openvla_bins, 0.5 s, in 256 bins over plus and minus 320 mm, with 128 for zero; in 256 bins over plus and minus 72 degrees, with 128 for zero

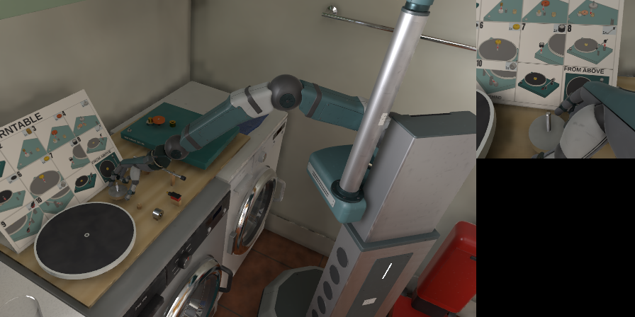R -372 97 1113, -46 88 6, -78 -43 46, 46, tips 15 5 124, 15 90 126, 6 43 74. Base. Camera 1678, 9 -79 -60

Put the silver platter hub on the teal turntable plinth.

128 129 128 128 128 128 112 128 127 128 128 128 128 128 128 129 128 128 128
